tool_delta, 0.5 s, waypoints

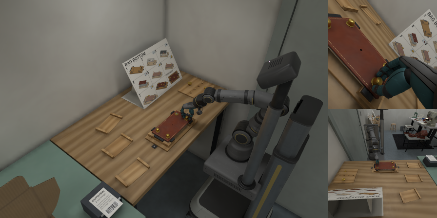R 138 948 1044, 1 100 0, -84 1 55, 20, tips 13 23 104, 20 55 106, 5 55 105. Base. Camera 1006, 1 65 76, 100 -1 0

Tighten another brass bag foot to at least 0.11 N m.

R499501501500499360501t500500500i500500500m500500500
